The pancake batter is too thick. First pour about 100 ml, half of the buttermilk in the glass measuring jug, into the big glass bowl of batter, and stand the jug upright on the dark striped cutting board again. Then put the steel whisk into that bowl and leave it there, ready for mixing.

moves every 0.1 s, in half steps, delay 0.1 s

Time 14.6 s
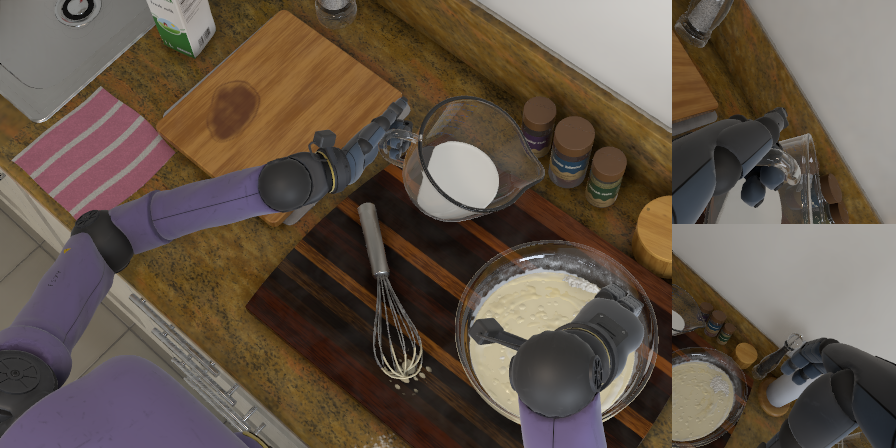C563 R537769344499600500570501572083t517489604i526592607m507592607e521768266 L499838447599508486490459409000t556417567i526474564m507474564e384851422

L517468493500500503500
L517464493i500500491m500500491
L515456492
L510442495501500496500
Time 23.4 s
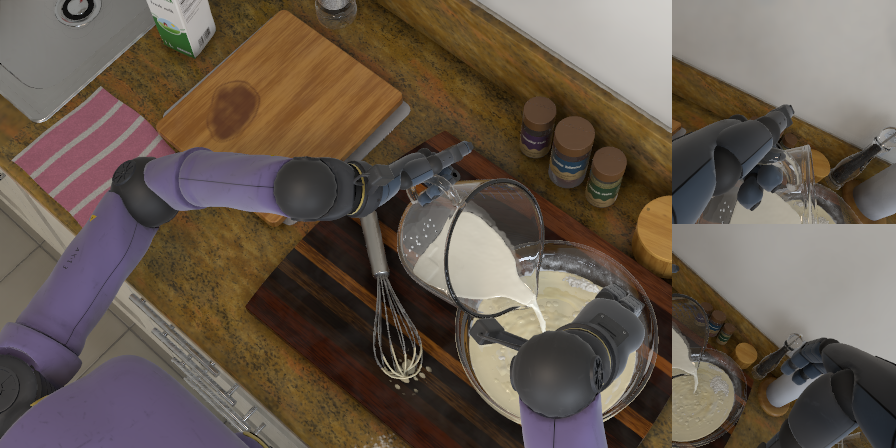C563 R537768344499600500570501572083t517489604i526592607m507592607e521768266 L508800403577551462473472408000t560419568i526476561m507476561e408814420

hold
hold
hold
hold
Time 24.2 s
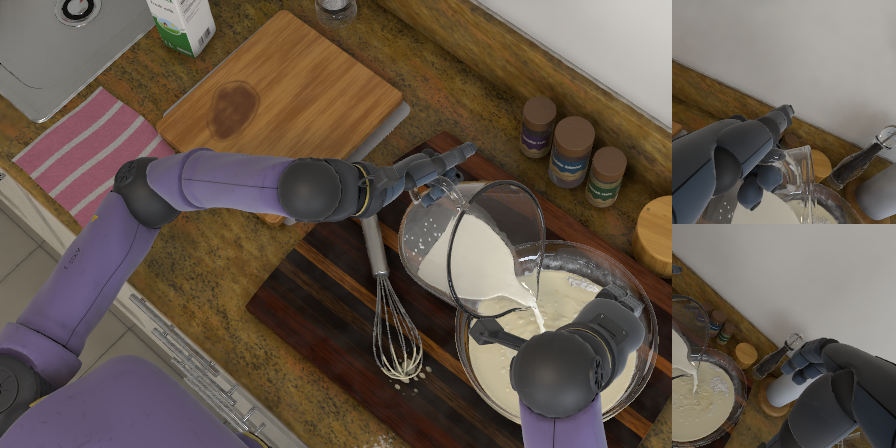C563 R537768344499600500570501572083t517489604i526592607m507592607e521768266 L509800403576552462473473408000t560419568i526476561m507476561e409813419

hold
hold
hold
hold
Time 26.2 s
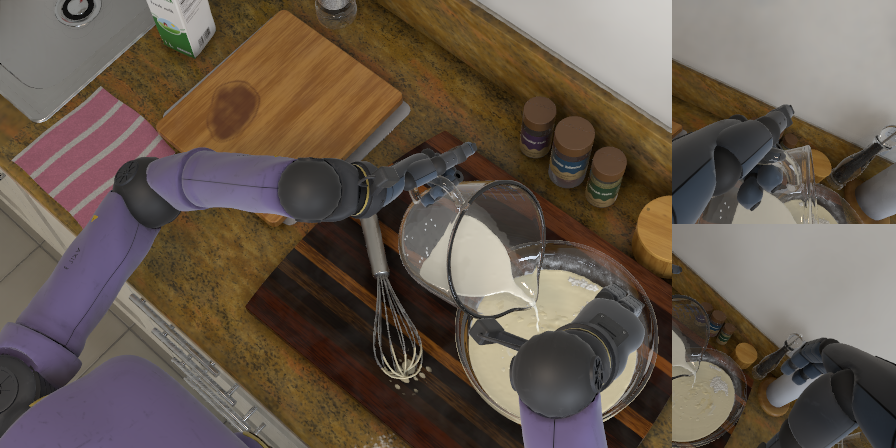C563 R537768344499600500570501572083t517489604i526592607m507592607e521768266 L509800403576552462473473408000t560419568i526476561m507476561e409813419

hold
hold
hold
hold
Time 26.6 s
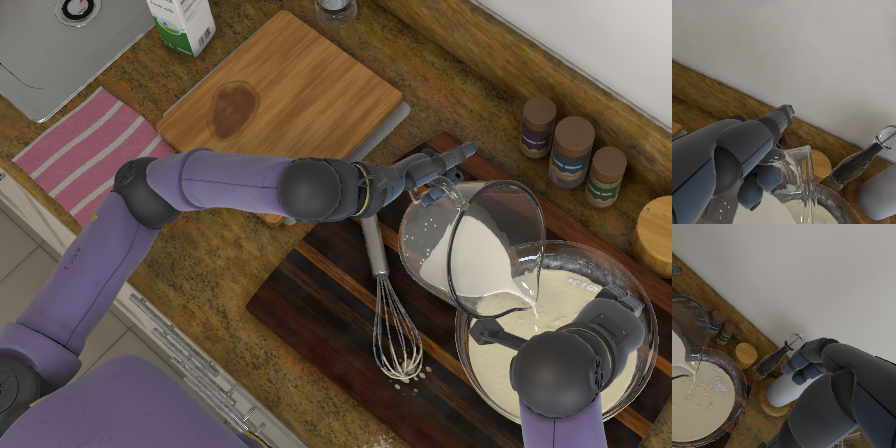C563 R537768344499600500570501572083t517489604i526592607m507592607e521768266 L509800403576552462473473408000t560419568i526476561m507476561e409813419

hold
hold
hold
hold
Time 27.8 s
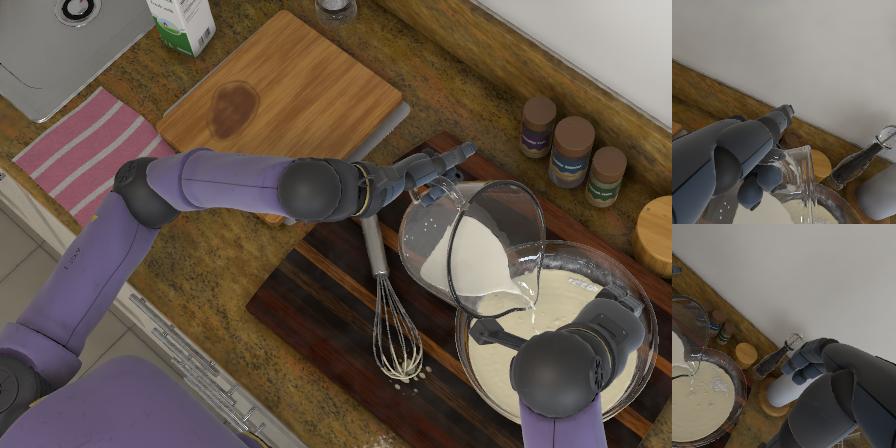C563 R537768344499600500570501572083t517489604i526592607m507592607e521768266 L509800403576552462473473408000t560419568i526476561m507476561e409813419

hold
hold
hold
hold
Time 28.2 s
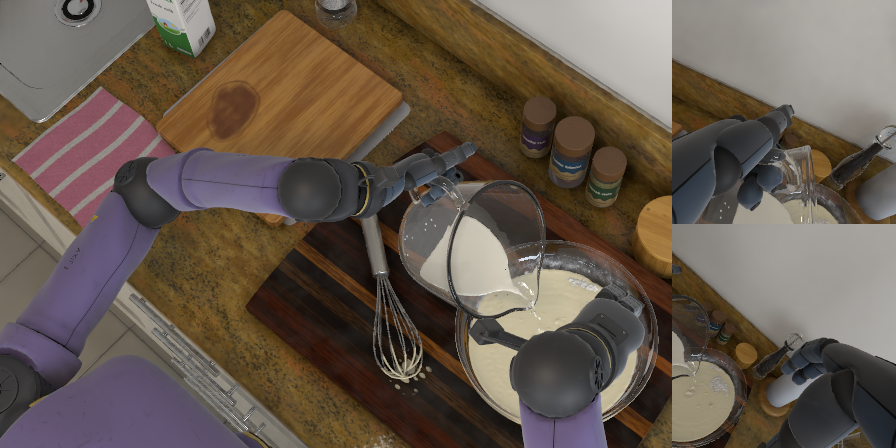C563 R537768344499600500570501572083t517489604i526592607m507592607e521768266 L509800403576552462473473408000t560419568i526476561m507476561e409813419

hold
hold
hold
hold
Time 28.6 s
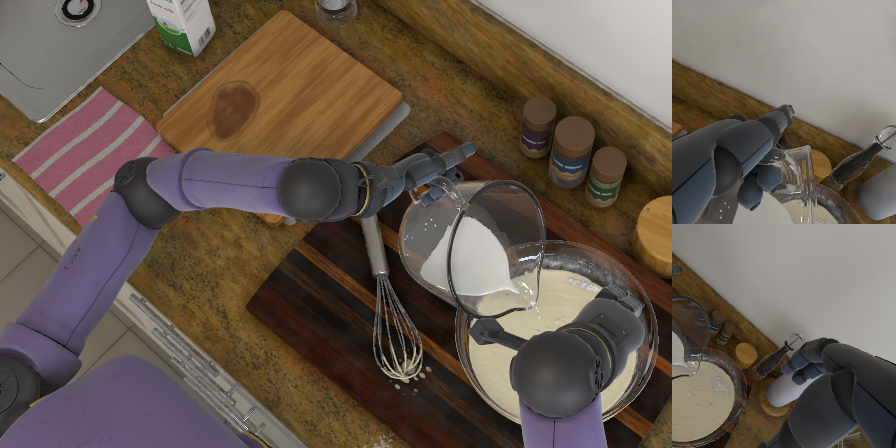C563 R537768344499600500570501572083t517489604i526592607m507592607e521768266 L509800403576552462473473408000t560419568i526476561m507476561e409813419

hold
hold
hold
hold
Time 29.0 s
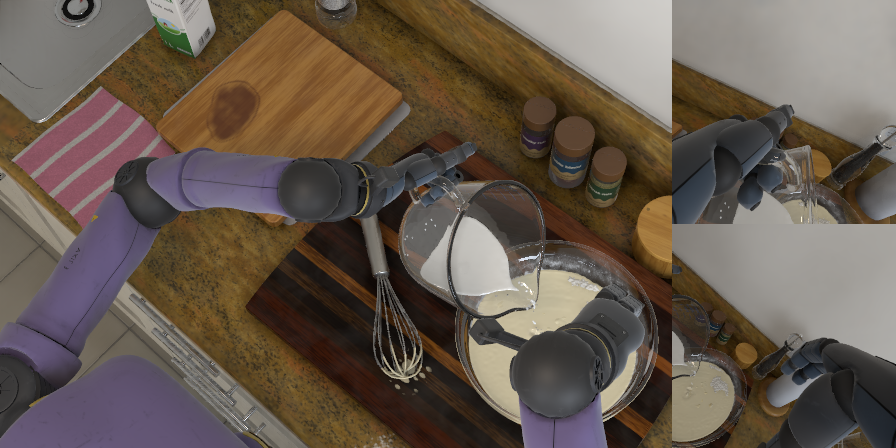C563 R537768344499600500570501572083t517489604i526592607m507592607e521768266 L509800403576552462473473408000t560419568i526476561m507476561e409813419

hold
hold
hold
hold
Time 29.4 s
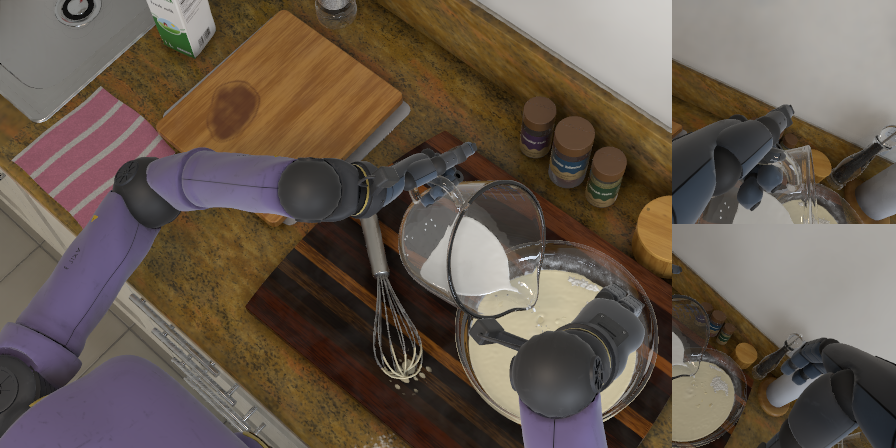C563 R537768344499600500570501572083t517489604i526592607m507592607e521768266 L509800403576552462473473408000t560419568i526476561m507476561e409813419

hold
hold
hold
hold
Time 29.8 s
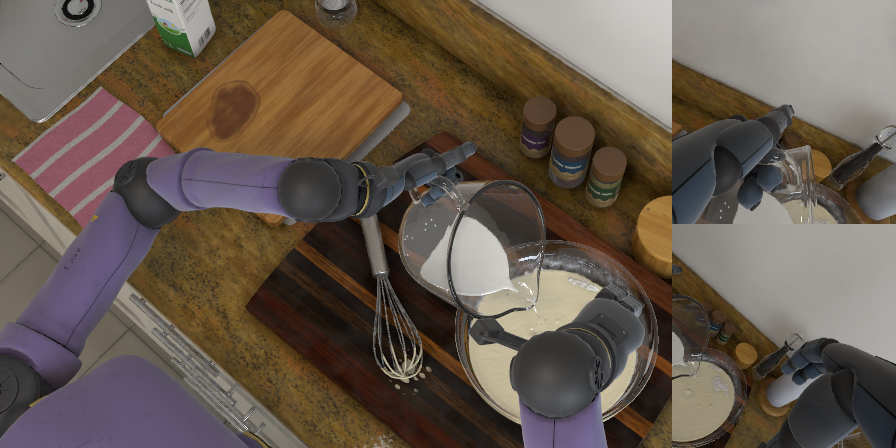C563 R537768344499600500570501572083t517489604i526592607m507592607e521768266 L509800403576552462473473408000t560419568i526476561m507476561e409813419

hold
hold
hold
hold
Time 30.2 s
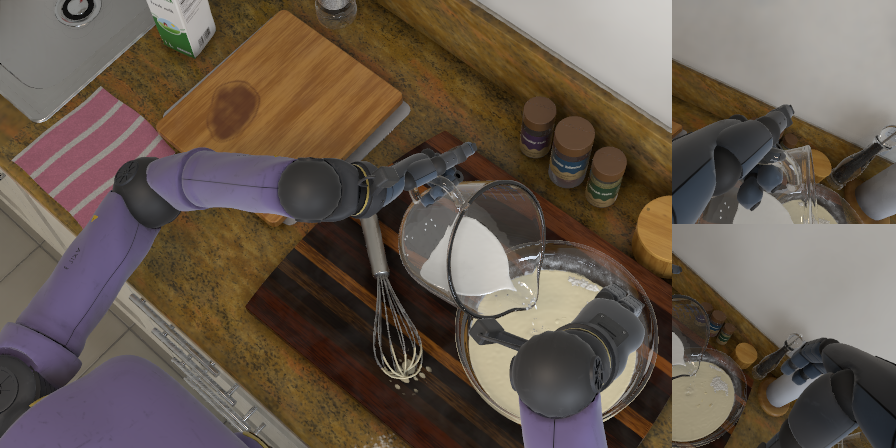C563 R537768344499600500570501572083t517489604i526592607m507592607e521768266 L509800403576552462473473408000t560419568i526476561m507476561e409813419

hold
hold
hold
hold
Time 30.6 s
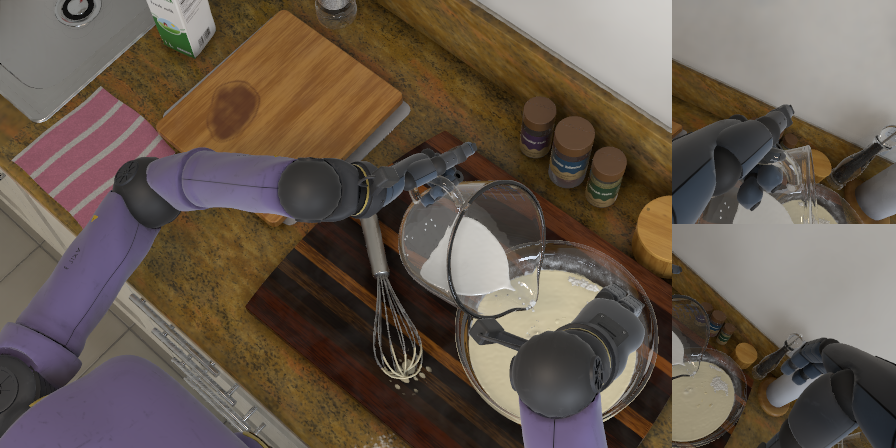C563 R537768344499600500570501572083t517489604i526592607m507592607e521768266 L509800403576552462473473408000t560419568i526476561m507476561e409813419

hold
hold
hold
hold
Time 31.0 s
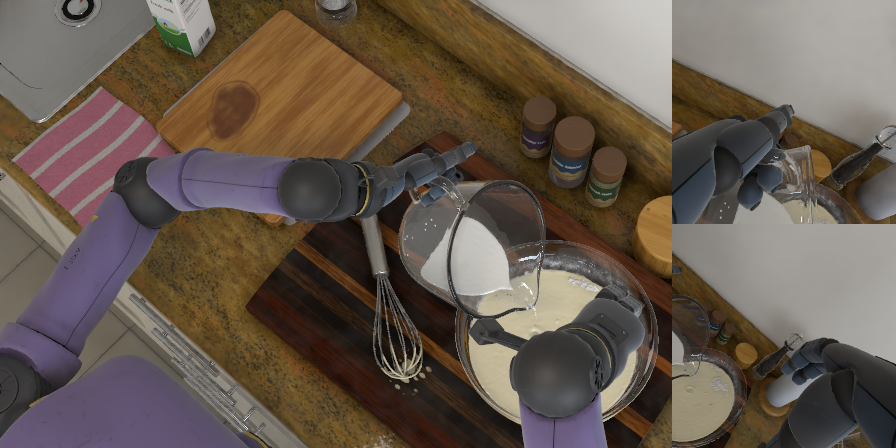C563 R537768344499600500570501572083t517489604i526592607m507592607e521768266 L509800403576552462473473408000t560419568i526476561m507476561e409813419

hold
hold
hold
hold
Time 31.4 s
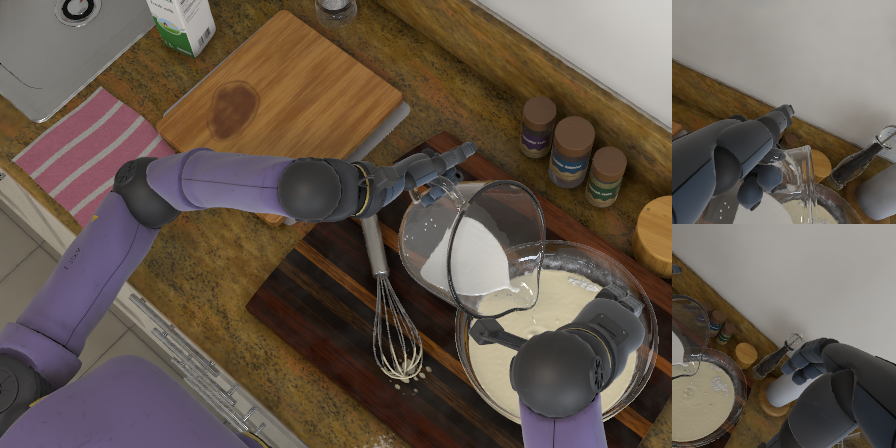C563 R537768344499600500570501572083t517489604i526592607m507592607e521768266 L509800403576552462473473408000t560419568i526476561m507476561e409813419

hold
hold
hold
hold
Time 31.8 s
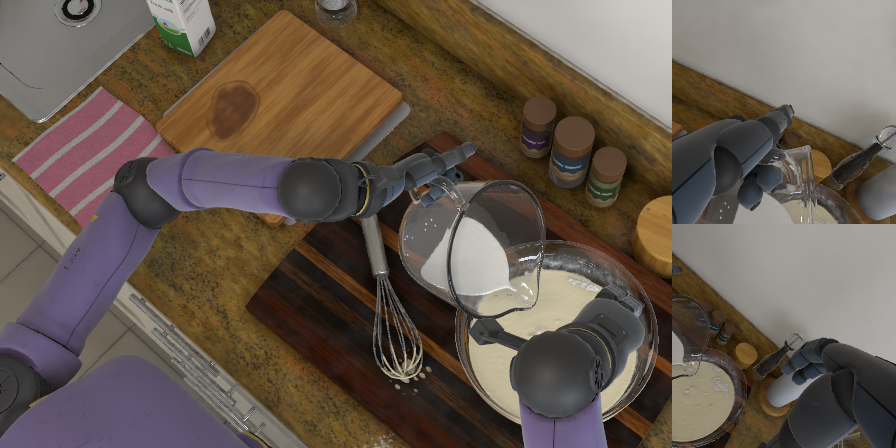C563 R537768344499600500570501572083t517489604i526592607m507592607e521768266 L509800403576552462473473408000t560419568i526476561m507476561e409813419

hold
hold
hold
hold
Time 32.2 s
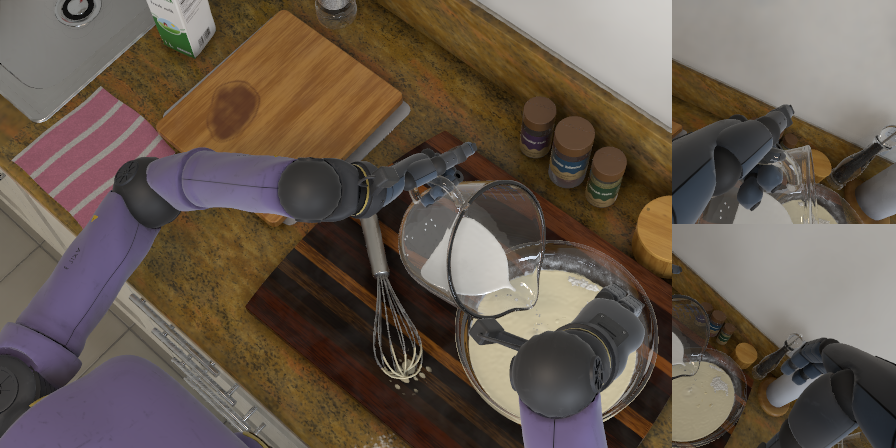C563 R537768344499600500570501572083t517489604i526592607m507592607e521768266 L509800403576552462473473408000t560419568i526476561m507476561e409813419

hold
hold
hold
hold
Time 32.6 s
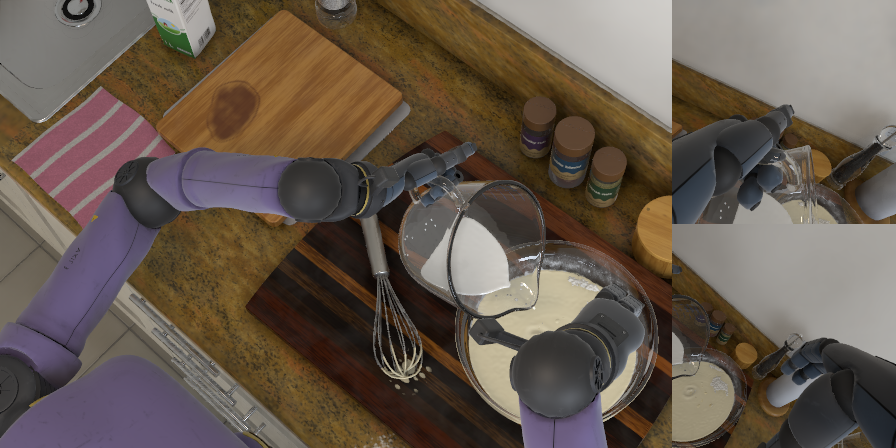C563 R537768344499600500570501572083t517489604i526592607m507592607e521768266 L509800403576552462473473408000t560419568i526476561m507476561e409813419

hold
hold
L488494505496500496500
L481496510492500491500
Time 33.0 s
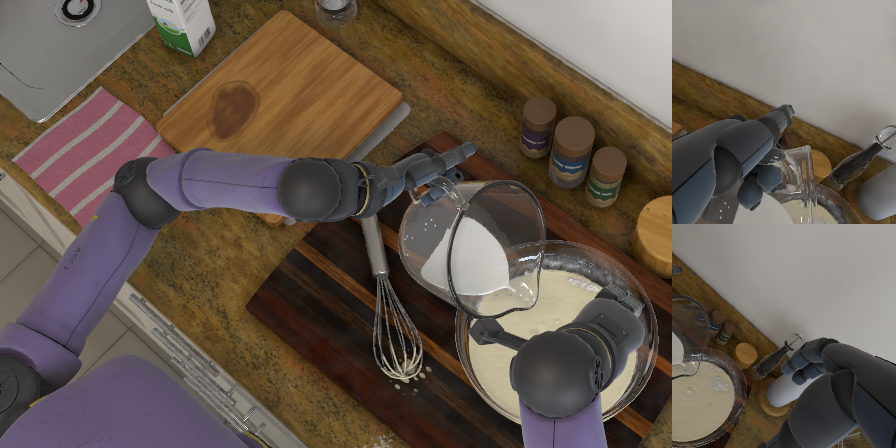C563 R537768344499600500570501572083t517489604i526592607m507592607e521768266 L509800403577552462473473408000t560419568i526476561m507476561e408814420

L474496514491500486500i500499491
L473496516490500484500
L471498515489500482500
L467498513488500484500
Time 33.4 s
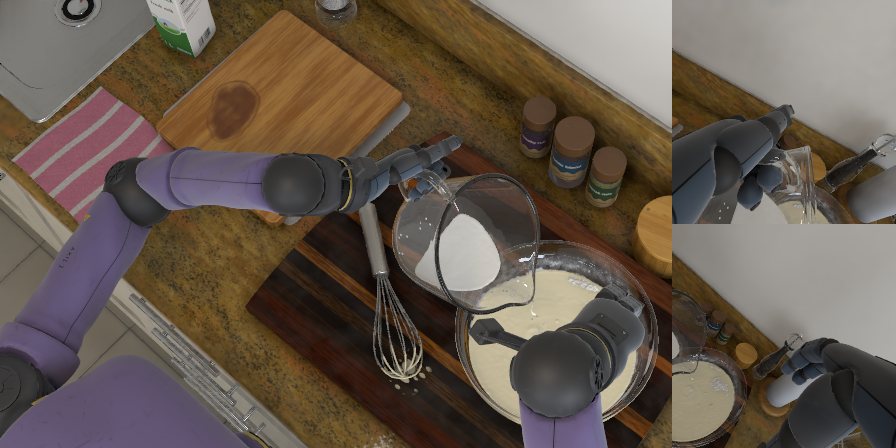C563 R537768344499600500570501572083t517489604i526592607m507592607e521768266 L504801407582541459470470410000t560419568i526476561m507476561e401821423

L457500515488496484500
L447500517487494481500
L433502518486492480500e432540517
L423502520484490478500e422540516
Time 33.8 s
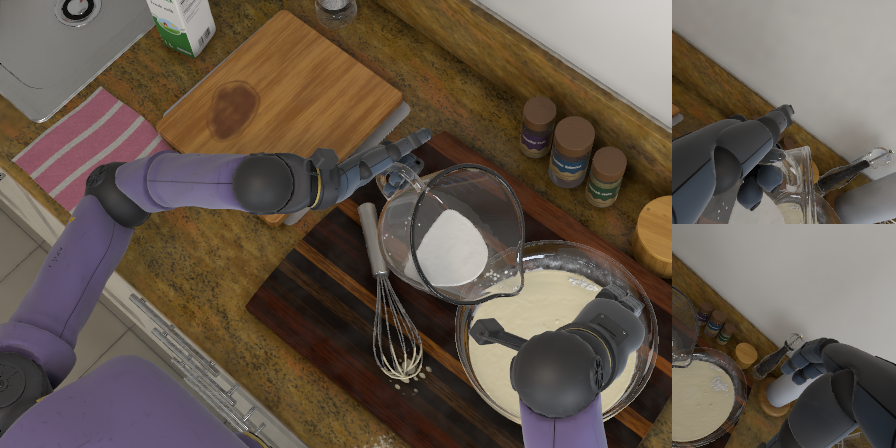C563 R537768344499600500570501572083t517489604i526592607m507592607e521768266 L495802410587526459469466411000t560419568i526476561m507476561e390829427

L428506527484488478500e425542509
L447512536486486480500e438544501
L489518549489488482500e470540495
L526526561491488486500e502536491
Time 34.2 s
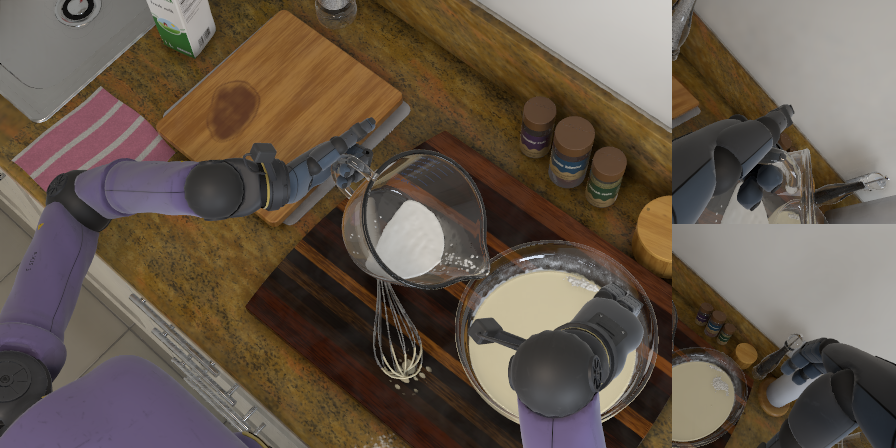C563 R536768344499600500570501572083t517489604i526592607m507592607e521768266 L483805418594509466472461412000t560419568i526476561m507476561e377838428

L552530565492490488500e526532488
L558530564494490489500m500499491e536528486
L556528560495490490500e542522486
L556528557495490490500e546518484
